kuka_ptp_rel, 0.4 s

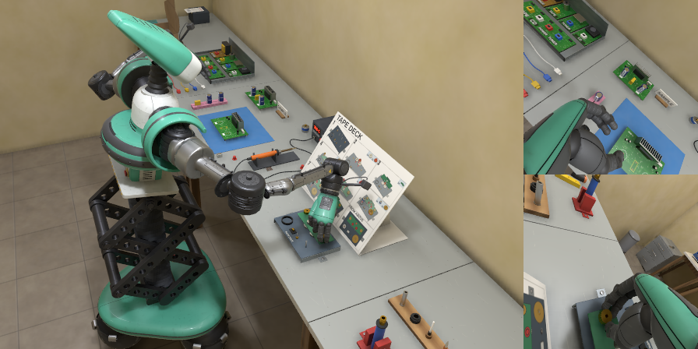R joints 88 73 -85 88 68 -116 147, 431 -515 45, -1 0 -100, -71 -71 1, 8, tips 6 33 122, 24 58 125, 6 54 124, -10 43 56, -22 42 51. L joints 139 128 -101 128 93 -83 80, 363 425 199, 33 -72 -61, -53 -67 51, 32, tips 15 -24 124, 24 -70 125, 6 -70 125, -10 -40 66, -21 -39 60. Torso joints 192. Base. Camera -210 -1427 1096, 34 73 -60, 91 -41 2

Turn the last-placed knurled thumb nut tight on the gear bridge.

R: PTP_REL {A1 4.34, A2 10.12, A3 -6.12, A4 17.26, A5 -11.79, A6 13.45, A7 -25.17}
R: GRIP(12.5)
R: SET_thumb({thumb_x -7.2, thumb_y -10.4, thumb_z 0.9})
R: SET_index({index_x 1.9, index_y 9.0, index_z 2.5})
R: SET_middle({middle_x 0.3, middle_y 6.7, middle_z 1.3})
L: PTP_REL {A1 0.01, A2 0.08, A3 0.02, A4 -0.07, A5 0.05, A6 -0.01, A7 -0.13}
L: GRIP(31.5)
